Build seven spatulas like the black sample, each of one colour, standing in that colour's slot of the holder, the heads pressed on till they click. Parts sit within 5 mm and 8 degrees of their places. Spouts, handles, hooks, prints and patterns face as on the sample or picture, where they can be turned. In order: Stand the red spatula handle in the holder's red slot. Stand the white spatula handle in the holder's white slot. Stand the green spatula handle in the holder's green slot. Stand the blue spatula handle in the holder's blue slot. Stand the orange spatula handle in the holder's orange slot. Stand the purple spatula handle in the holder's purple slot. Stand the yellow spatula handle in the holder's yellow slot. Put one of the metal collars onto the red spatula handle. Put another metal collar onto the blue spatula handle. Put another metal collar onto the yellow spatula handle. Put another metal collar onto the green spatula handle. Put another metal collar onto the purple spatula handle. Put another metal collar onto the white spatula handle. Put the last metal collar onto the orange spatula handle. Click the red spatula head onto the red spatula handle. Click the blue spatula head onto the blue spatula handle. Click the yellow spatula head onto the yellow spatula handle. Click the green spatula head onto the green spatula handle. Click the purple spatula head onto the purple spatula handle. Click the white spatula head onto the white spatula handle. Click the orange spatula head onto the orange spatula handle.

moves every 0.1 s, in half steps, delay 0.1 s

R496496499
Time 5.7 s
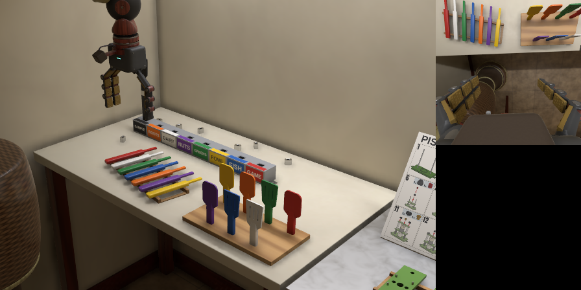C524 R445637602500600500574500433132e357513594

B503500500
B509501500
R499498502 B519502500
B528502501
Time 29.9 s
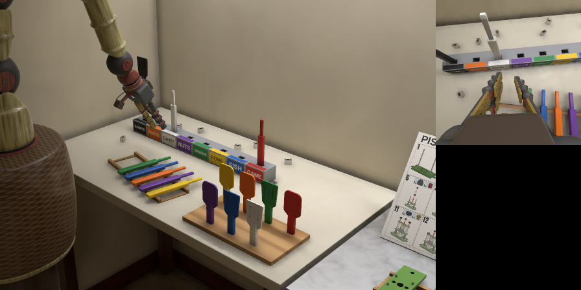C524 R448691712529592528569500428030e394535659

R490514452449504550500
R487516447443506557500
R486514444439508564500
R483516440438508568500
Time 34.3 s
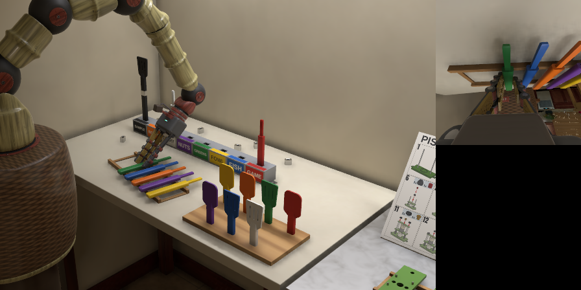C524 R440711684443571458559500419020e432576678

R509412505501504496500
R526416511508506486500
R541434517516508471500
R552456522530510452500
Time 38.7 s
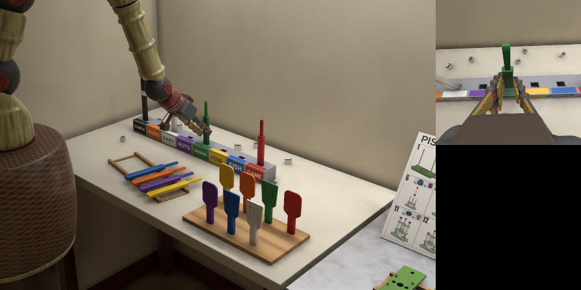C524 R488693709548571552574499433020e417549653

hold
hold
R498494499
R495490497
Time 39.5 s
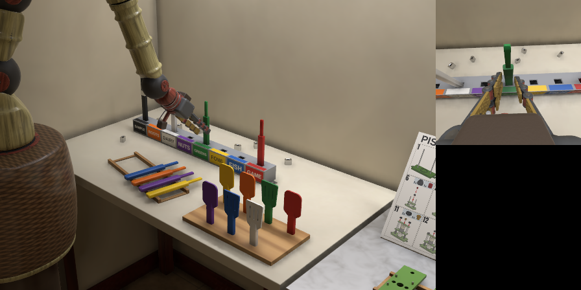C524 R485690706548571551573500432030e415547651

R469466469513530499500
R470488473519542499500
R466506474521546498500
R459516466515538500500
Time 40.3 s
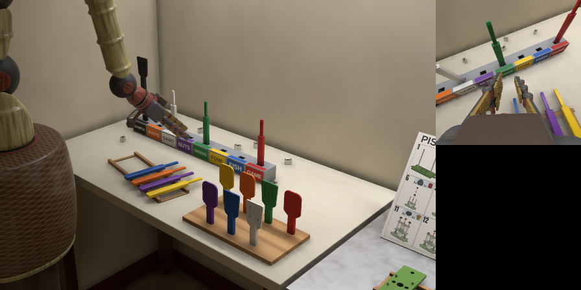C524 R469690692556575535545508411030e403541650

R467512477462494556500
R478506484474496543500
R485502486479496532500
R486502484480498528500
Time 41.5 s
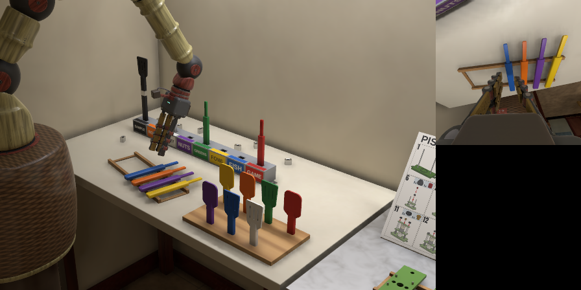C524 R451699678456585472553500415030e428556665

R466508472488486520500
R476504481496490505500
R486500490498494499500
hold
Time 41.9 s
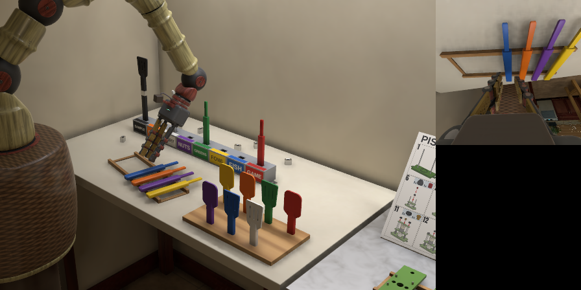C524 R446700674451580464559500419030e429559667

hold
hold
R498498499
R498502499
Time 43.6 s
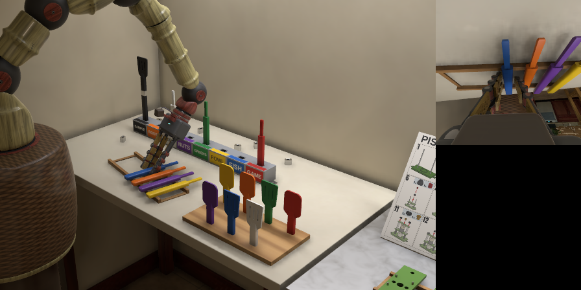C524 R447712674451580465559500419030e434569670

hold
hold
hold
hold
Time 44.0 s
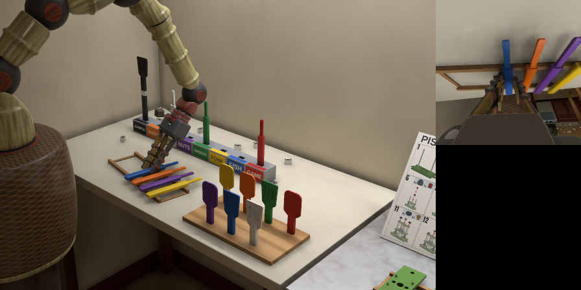C524 R447712675451580465559500419021e434569670

hold
hold
hold
R498480499
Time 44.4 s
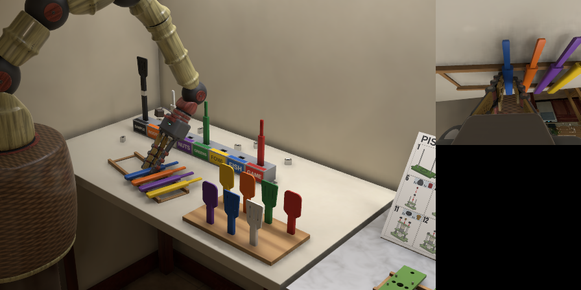C524 R447712674451580465559500419020e434569670

R501460498
R506430500501504498500
R516410500501510498500
R540414505506520487500
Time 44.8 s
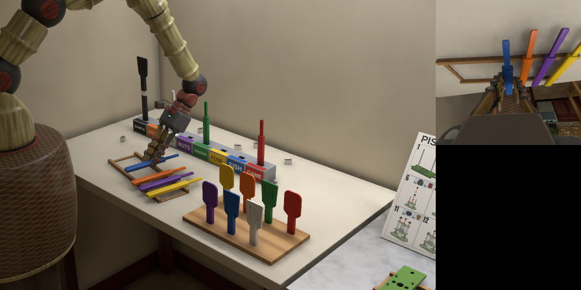C524 R449700675451581466557500418020e430560666

R562438507514526471500
R577460506527526447500
R581470507534524426500
R572472509538520419500
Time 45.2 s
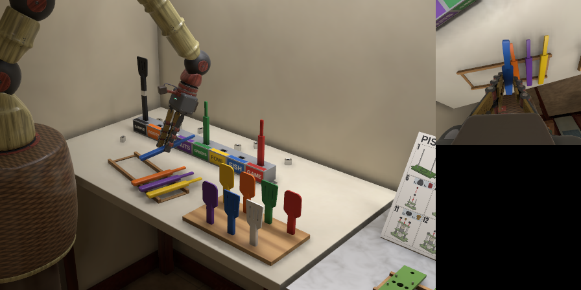C524 R462692676470594484543498410020e425549658

R564474509540516420500
R556478509536514427500
R550482507531512438500
R544484508529510446500
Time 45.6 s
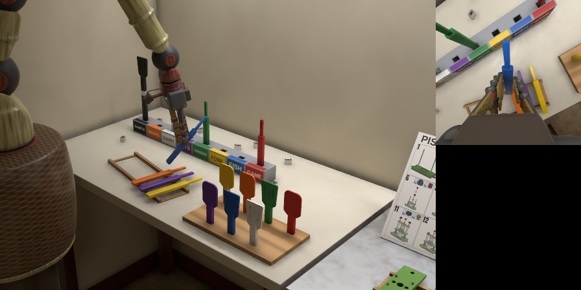C524 R476687677527595512531504405020e407533645

R552480508532510442500
R567474506539514432500
R582466504539516432500
R592464504533514447500
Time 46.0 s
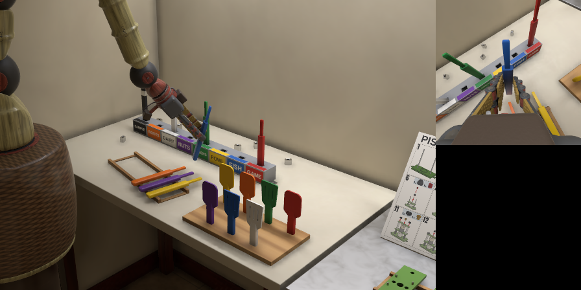C524 R489683679566569529526516405020e408539643

R603462509520500464500
R603464511500472475500
R589468508486448484500
R564478503478438490500
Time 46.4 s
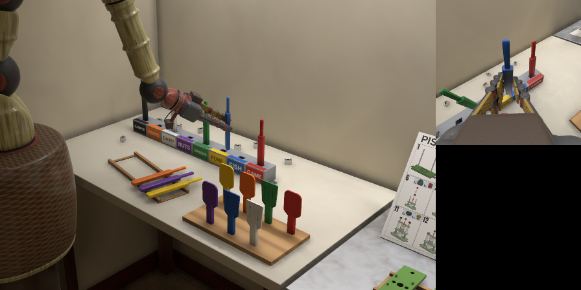C524 R510676681572554543543513411020e417544638

R542490499476436496500
R525508500480450497500
R515524500486466498500
R501526502492482498500
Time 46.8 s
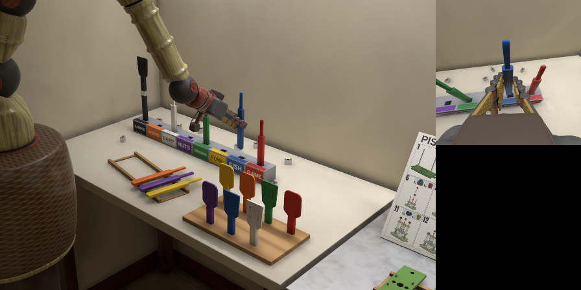C524 R517677681555560558572501431020e426547632

R498514501
R496502499500500500500
hold
hold
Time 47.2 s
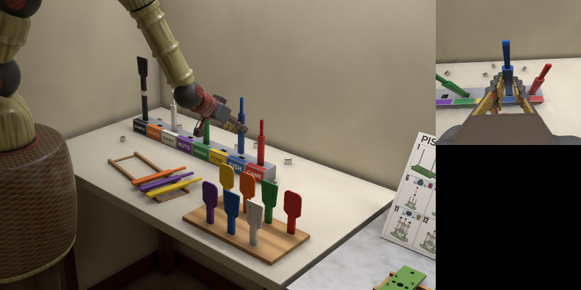C524 R517679681554560559574500433020e427548632

R498498499
hold
hold
hold
R496494501
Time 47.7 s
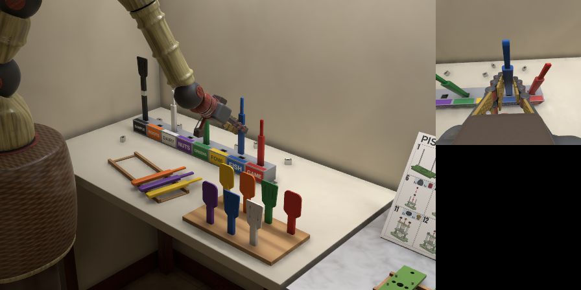C524 R517680681554560559574500432020e428548632

hold
R498496501
hold
hold
R498504501
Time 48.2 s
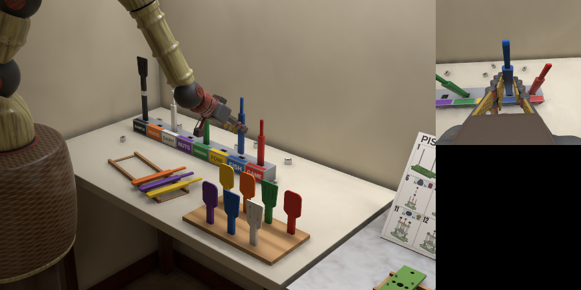C524 R517680682554561559574500432020e428548632

R499512504
R499520504499500498500
R499520502
R496526499
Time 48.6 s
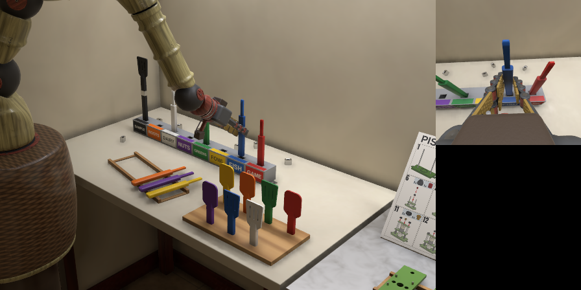C524 R518682682554560559574500433020e429550632

R496532499
R496536499
R498534499
R498524499
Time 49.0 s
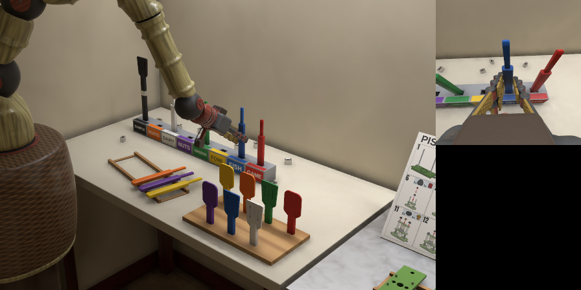C524 R518691682554560559574499433020e433557633

R498510499
R496502501
hold
hold
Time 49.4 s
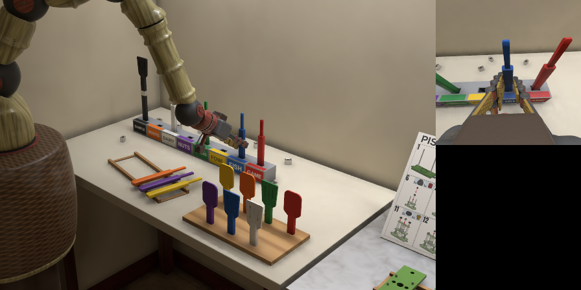C524 R518693682554560559574499432020e434559634

hold
R496500499499498502510
R496500499500498500509
R496500499500500500500
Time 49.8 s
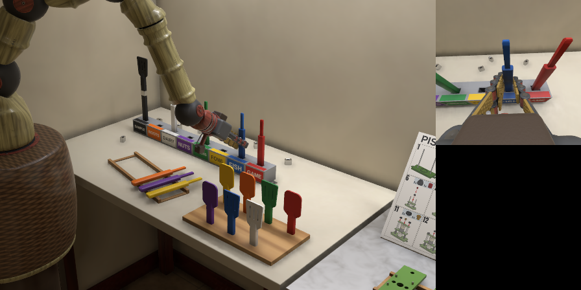C524 R518693682554560559574499433020e434559633

hold
hold
hold
R491490494
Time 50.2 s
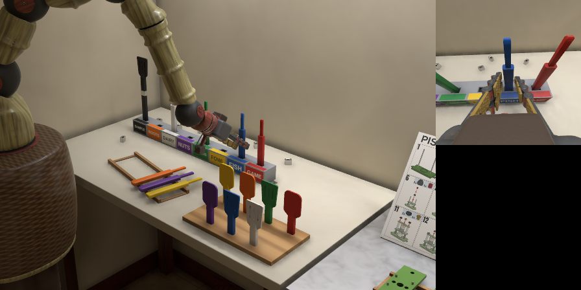C524 R518694682554560559574499433030e434559633

R483480485
R472468474502502501500
R462458463504508501500
R458462464508522500500
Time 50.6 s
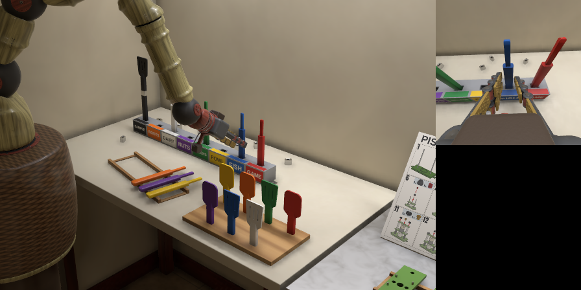C524 R515691680554560559574500432030e432556632

R463476477515542500500
R462494488520558501500
R455506492524568504500
R443514489519564507500
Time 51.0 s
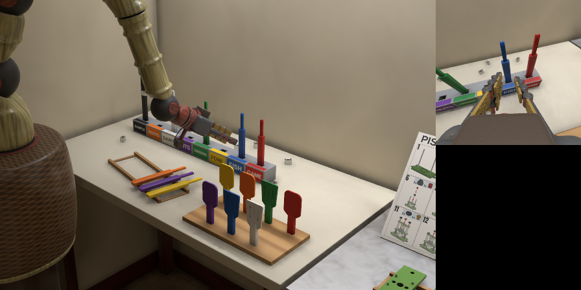C524 R507686674568555548554508416030e423551633

R427518486505542514500
R421520487489516524500
R425520488476498543500
R432518490467490561500
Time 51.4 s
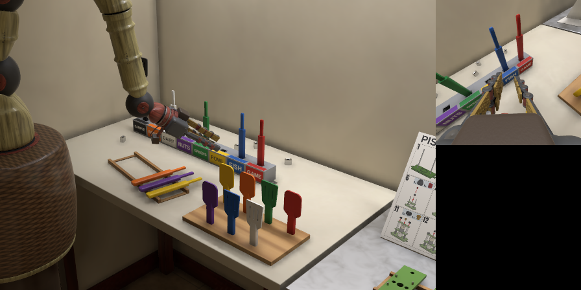C524 R494690671574561529525515404030e415548641

R442514493465488569500
R448512494466488572500
R452510493468490574500
R453508491467490576500
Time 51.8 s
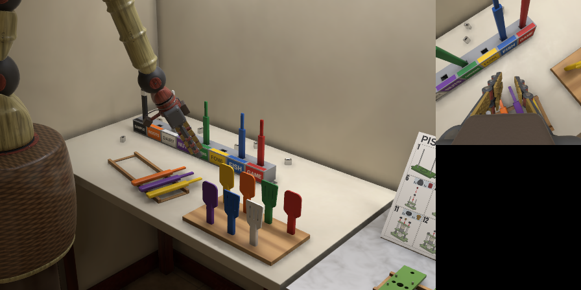C524 R480694670532594513528504404030e413538643

R451508491466488578500
R449508490466488580500
R445508489467488584500
R437510489467484582500
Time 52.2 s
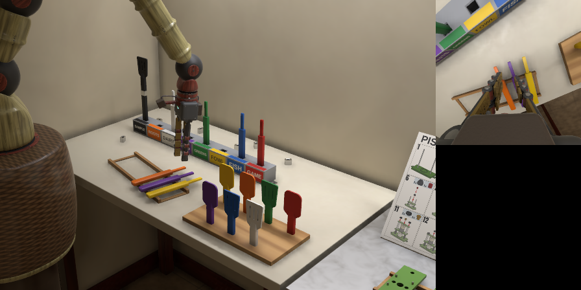C524 R470697668478597490535499406030e429550651

R428512489470476579500
R432512490476472560500
R443510489483470531500
R461504491491474510500
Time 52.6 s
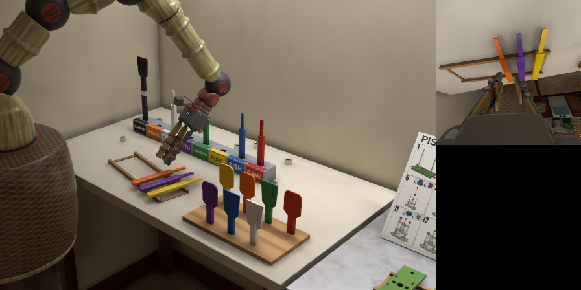C524 R459699666441575469548502412030e439567659

R475500493496482501500
R490500497
Re512498516
Re513498512
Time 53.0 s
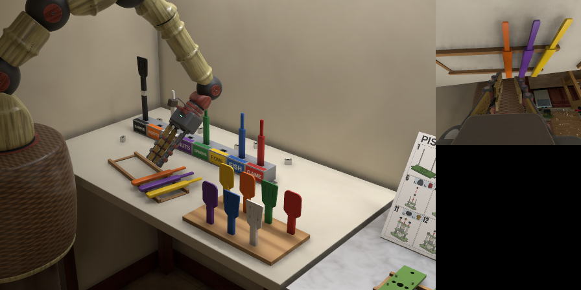C524 R454700665443571458559500419030e437568664

Re511498511
Re509498511
Re509498511
hold
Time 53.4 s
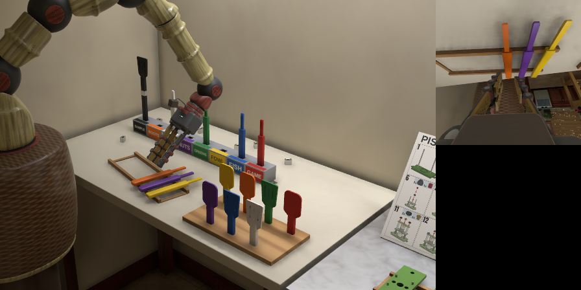C524 R454700665443571458559500419030e438568664

R498502499
R498512499
R498526499501498498500
R498538499
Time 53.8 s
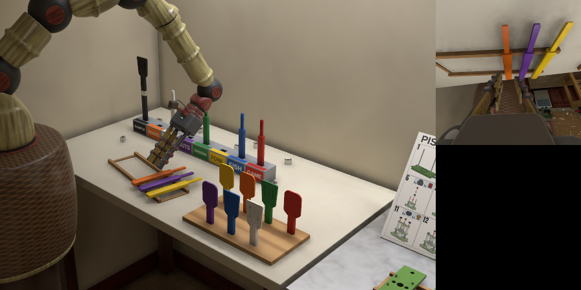C524 R454702665443571459559500419030e438569664

R496538499
R496534499500500500500
R498522499
R498510499
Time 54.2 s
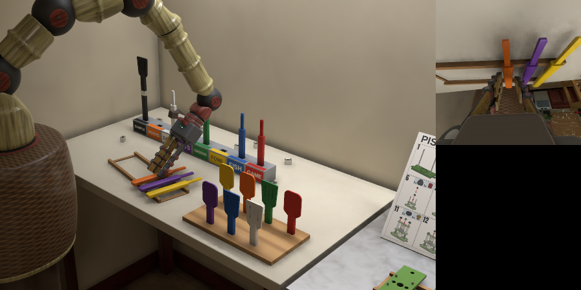C524 R454711665443571458559500420030e441576666

R496502499
R496498499500500500470
hold
hold
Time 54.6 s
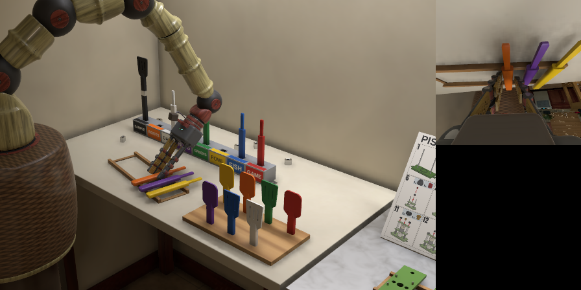C524 R454712665443571458559500420030e441577666

hold
hold
hold
hold
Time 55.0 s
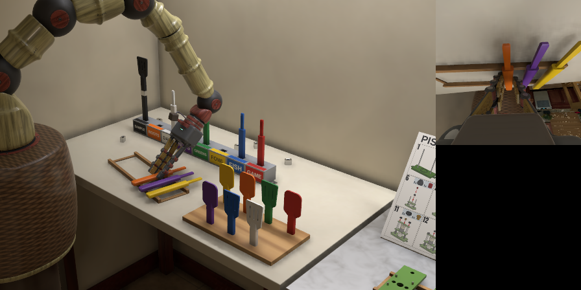C524 R454712665443571458559500420021e441577666

hold
hold
hold
R498482499
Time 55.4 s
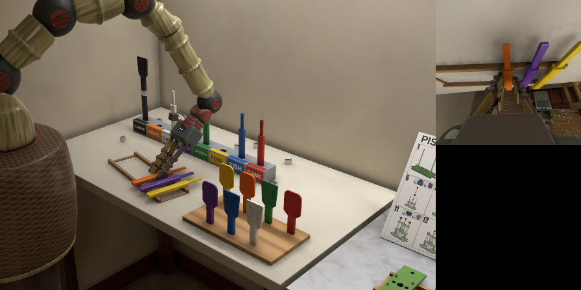C524 R454712665443571458559500420020e441577666

R498464501501500498500
R497444510505500495500
R493436525511498489500
R487442555521496475500
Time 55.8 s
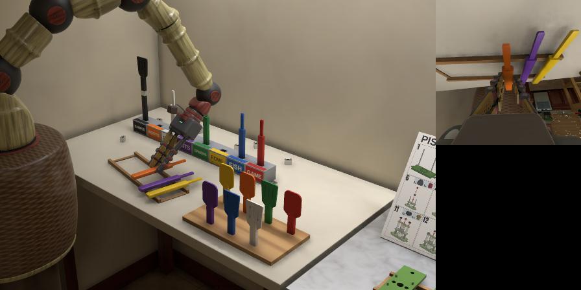C524 R454704666445573460560501420020e438571665

R481454584533494461500
R478460610545490448500
R477458622554486440500
R479456625557480435500
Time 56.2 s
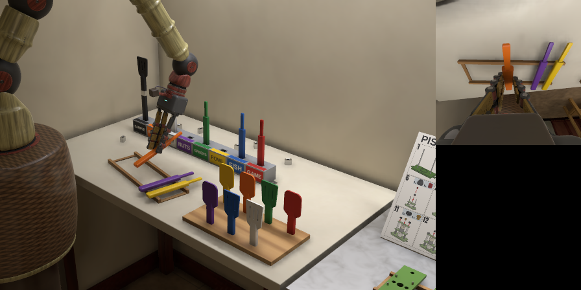C524 R451696685473594478565501424020e421550664

R480458619560478433500e386420477
R483462607561478434500e406446479
R486464596561480436500e429470485
R485464593562480440500
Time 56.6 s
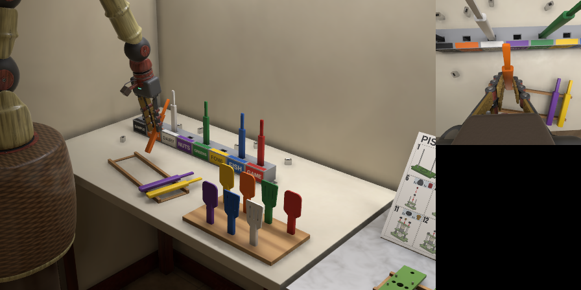C524 R447688708520596518575497434020e397532660

R484460599561480442500
R475458607552480454500
R475460607537480469500
R481464602521492491500
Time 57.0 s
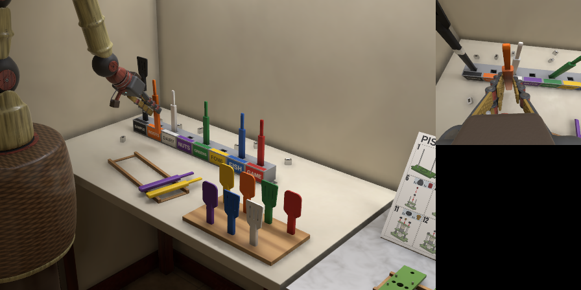C524 R442679732547568557582491444020e388535663

R486474589508514510500
R494488569499524518500
R501506548498520516500
R509514527500512508500
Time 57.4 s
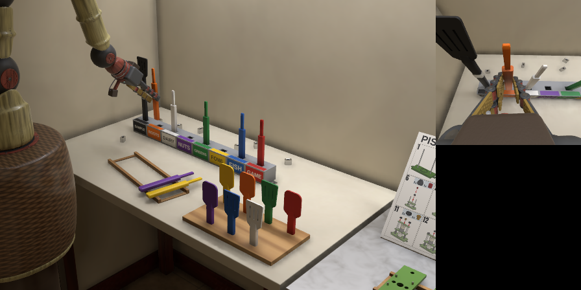C524 R441677747547570553575499434020e384535670

R511510511
R506502502
hold
hold
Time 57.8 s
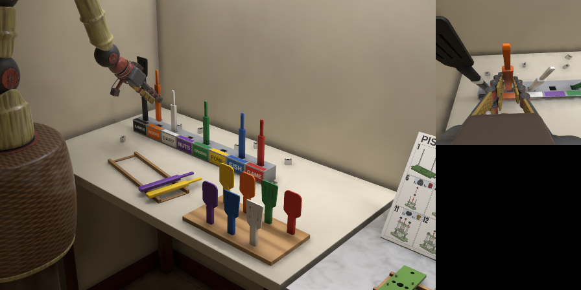C524 R443679749547571552574500433020e385537672

hold
hold
hold
hold
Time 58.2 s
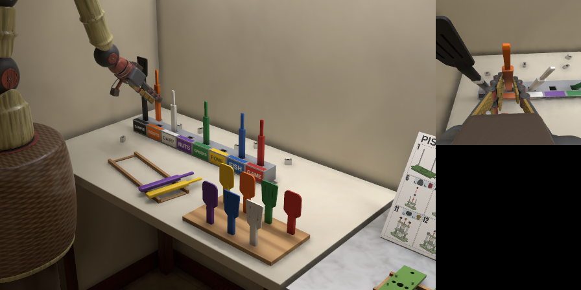C524 R442679749548571552574500433020e385537673

R504498495
hold
hold
hold
R502504494
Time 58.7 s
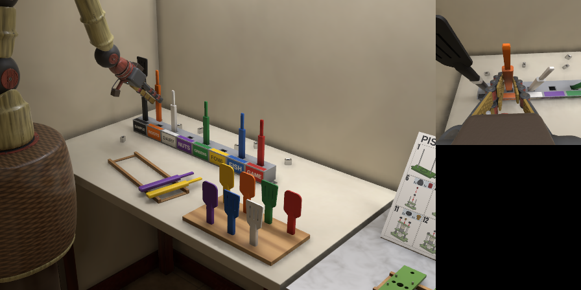C524 R443679749548571552574500433020e386537672

R504514493
R504520493
R502522494500502500500
R499528496
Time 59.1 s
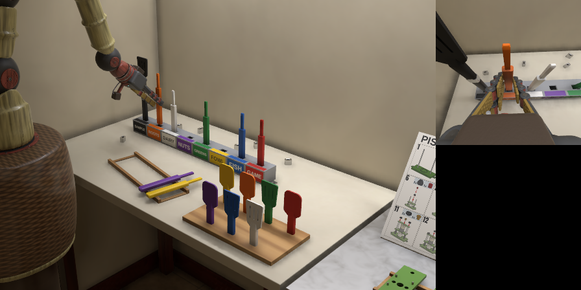C524 R444683748548571552574500432020e387540675

R499532496
R499536496
R501536496
R499526496
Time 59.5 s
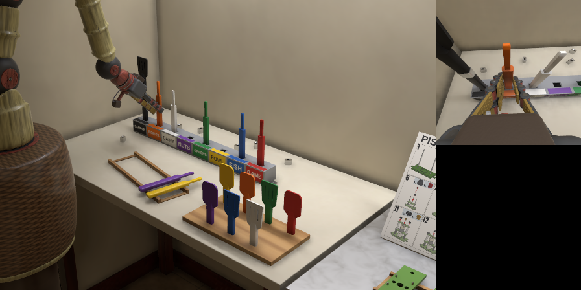C524 R443690748548571552573500432020e389544678

R499514496
hold
hold
R501498498500500500510
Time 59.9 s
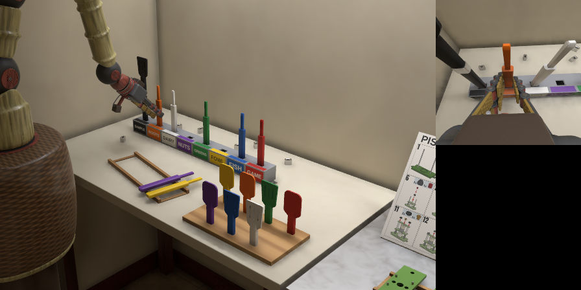C524 R443693748548571552574500432020e390547680

R501498498500500500509
hold
hold
hold
hold
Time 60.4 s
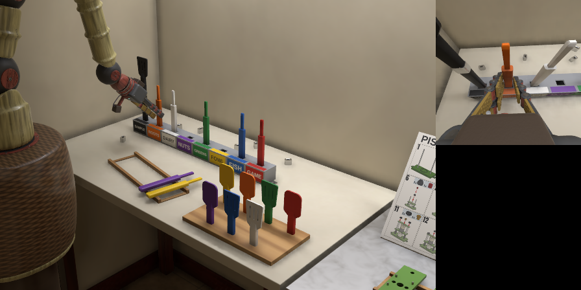C524 R443694748548571552574500432026e390548680

R499494496
R493484488
R485472479
R476458467501496498500
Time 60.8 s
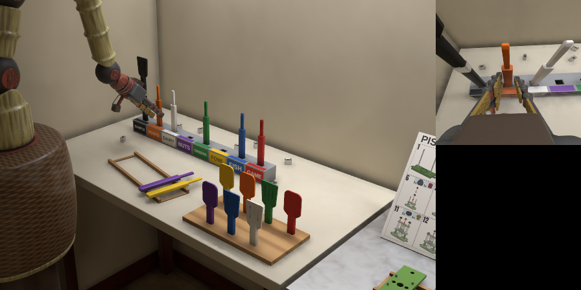C524 R442691746548571552574500432030e389545678

R473452453499492496500
R488466437501480490500
R506488423500472485500
R524512405491486494500
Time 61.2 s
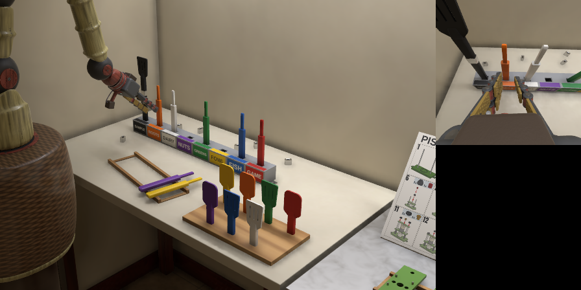C524 R439685735546568558581494442030e389540668

R532518397481504509500
R536520392463516531500
R535522387446522547500
R529518392439522556500
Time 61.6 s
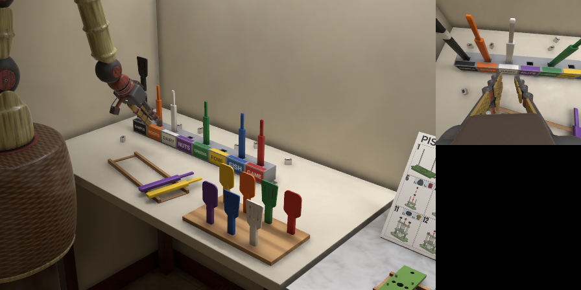C524 R446690713535586537578494438030e394534660

R523518401442520561500
R528516396443520563500
R535518379445524566500
R536520369447524564500
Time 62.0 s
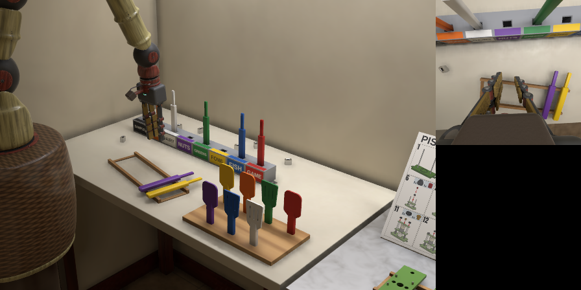C524 R451694692495600497569501428030e409538660

R535520364448518563500
R531518370451512557500
R529518384456508548500
R521514406463506538500
